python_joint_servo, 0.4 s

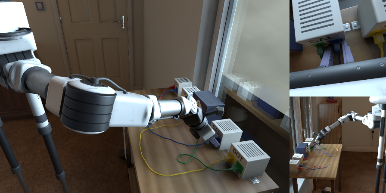R joints 34 93 -113 95 -125 41 -120, 881 145 36, 58 23 -78, 37 -93 0, 22. Torso joints 626. Base. Camera 714 -459 538, -16 87 -47, 98 18 0
arm.servo_j([0.599, 1.624, -1.971, 1.658, -2.176, 0.708, -2.090])
arm.gripper.move(0.022)
torso.move(0.626)
base.move(0.000, 0.000, 0.000)

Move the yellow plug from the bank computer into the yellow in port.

arm.servo_j([0.627, 1.664, -1.951, 1.720, -2.157, 0.731, -2.078])
